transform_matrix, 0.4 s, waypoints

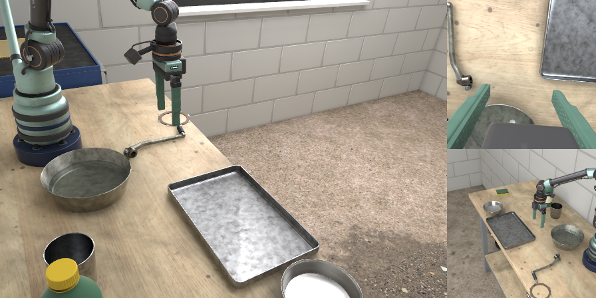R 260 -266 198, 1 -1 -100, 1 -100 1, 80. Camera -48 -1026 619, 45 72 -54, 87 -49 7
matrix: 1.000 0.009 0.011 0.260 0.009 -1.000 -0.011 -0.266 0.011 0.011 -1.000 0.198; gripper: 0.080

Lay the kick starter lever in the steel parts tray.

matrix: 0.999 0.032 0.007 0.274 0.032 -0.999 -0.005 -0.125 0.007 0.005 -1.000 0.111; gripper: 0.048
